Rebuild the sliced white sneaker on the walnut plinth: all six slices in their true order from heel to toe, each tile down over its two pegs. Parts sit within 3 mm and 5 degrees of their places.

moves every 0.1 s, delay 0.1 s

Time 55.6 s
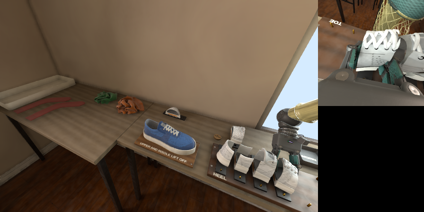C533 R628630326467565432410500544060e638501288

hold
hold
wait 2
R499496500
R499492500
R499485499
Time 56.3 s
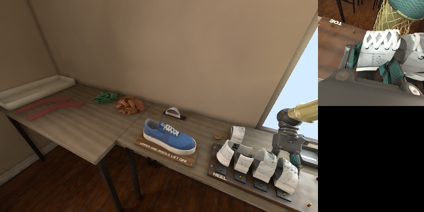C533 R628629326467565432410500544055e637500287

R499477499e498489488
R499469500e496486484
R499462500e493482483
R499456501499498500500e490479482
R498454502500495500500e488480485
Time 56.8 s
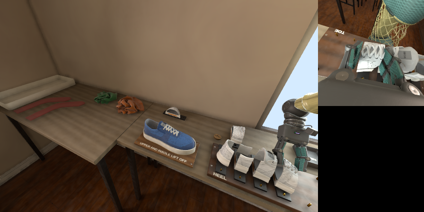C533 R628613326467566432410500544055e634491278

R497462506500488500500e485484494
R496471511500480500500e482489505
R495481516500474500500e481493513
R494486518500470500500e481494515
R494491518500468500500e481495515
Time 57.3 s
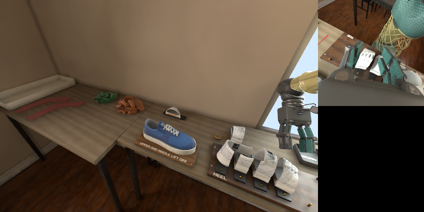C533 R626596332492566426401500510055e625484280

R494495518501467500515e482495512
R494497519501467500500e484495509
R494498519502467500500e486494506
R493499520502467500500e488494503
R493500520501467500500e490495501
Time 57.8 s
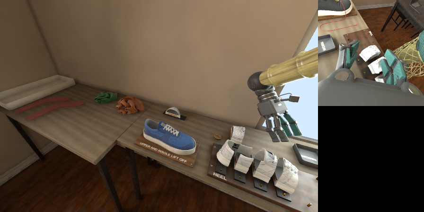C533 R623594343537568437414500449070e616482285

R493501520501467501500e493495498
R493502520501467501500e496494495
R494503519501467501500e500495492
R494503519501467501500e503496490
R494504520501467501500e507497488
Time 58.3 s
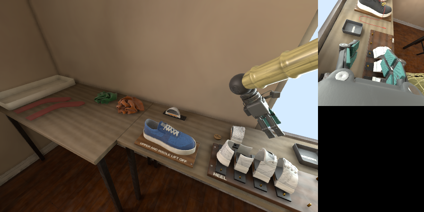C533 R620595354567569471461500408070e615479282

R493505520501467502500e510499487
R493505520501467502500e514500485
R493505520500467501500e518502484
R493507520500467501500e522506484
R493508520500467502500e525508482
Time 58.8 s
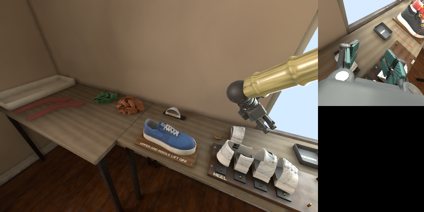C533 R616597366569570516524499403070e622480276

R493510520500467502500e529511481
R493511519500468502500e531515483
R493514518500468502500e532520485
R493518517500469501500e532521487
R494521514500475501500e528522494
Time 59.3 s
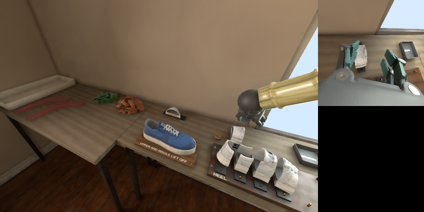C533 R611604376546572552576499435070e638488268

R496522511499481501500e523521499
R498519506499489501500
R500514502500496501500
R500507500
hold
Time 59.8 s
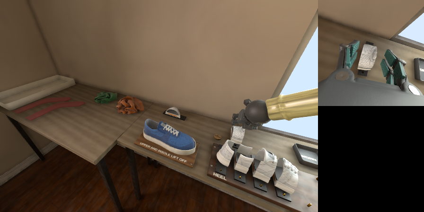C533 R609613381531573561590499456070e644495269

hold
R501504500501500500500
R501510502
R501520503501499500500
R501527504502499500500e512522515
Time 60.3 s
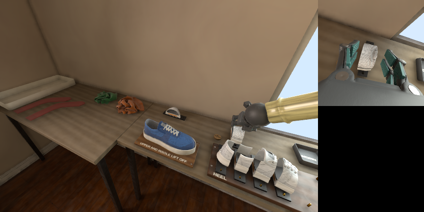C533 R610616381531572562590500456070e646498272

R502530503502500499500e513526517
R502530501502500499500
R500526500
R499519500
R499513500
